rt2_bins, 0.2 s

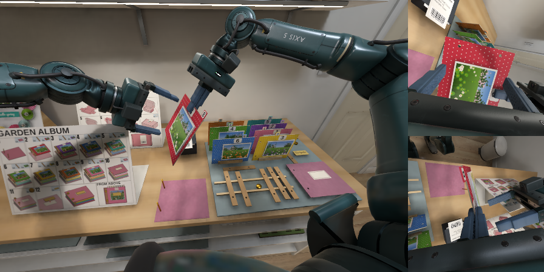R 445 -116 346, 0 57 -82, 1 82 57, 1. L 485 -41 316, 18 -81 -56, 0 -57 82, 110. Base. Camera 111 -29 512, 75 -27 -61, -34 -94 0

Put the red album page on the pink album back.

0 128 128 128 128 128 128 254 130 116 119 126 129 126 1 128 128 128
